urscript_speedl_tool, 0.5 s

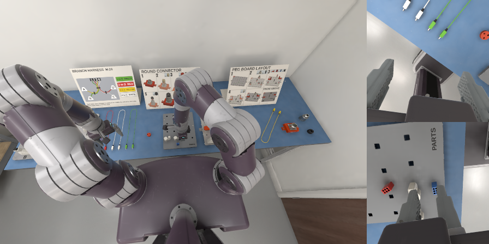R -7 771 323, 2 100 0, 18 0 -98, 26. L -375 648 265, 0 100 0, 85 0 53, 94. Base. Camera 874, 0 87 49, 100 0 0

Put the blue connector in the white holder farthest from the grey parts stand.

speedl(in_tool([-0.049, 0.012, 0.096, 0.00, 0.01, -0.02]), a=5) # right
rq_move(185) # right
speedl(in_tool([0.000, 0.000, 0.000, 0.00, 0.00, 0.00]), a=5) # left
rq_move(0) # left
set_base([0.000, 0.000, 0.000])
